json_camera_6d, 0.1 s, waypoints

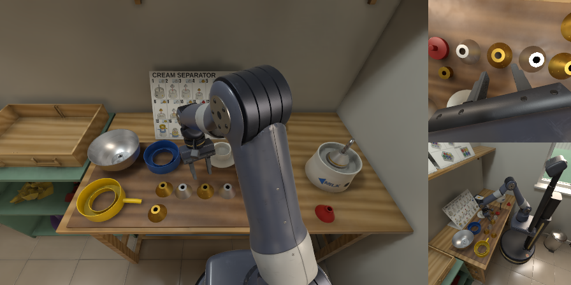R -44 111 710, 13 86 49, -92 29 -26, 46. Base. Head 0 48. Camera 680, 0 -67 -74
{"arm": {"position": [-0.044, 0.111, 0.710], "rotation": [0.364, 0.421, -0.831, -0.922, 0.289, -0.258], "gripper": 0.046}, "base": [0.000, 0.000, 0.000], "head": [0.003, 0.837]}

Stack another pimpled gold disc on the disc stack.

{"arm": {"position": [-0.046, 0.119, 0.719], "rotation": [0.361, 0.426, -0.830, -0.924, 0.283, -0.257], "gripper": 0.046}, "base": [0.000, 0.000, 0.000], "head": [0.004, 0.837]}
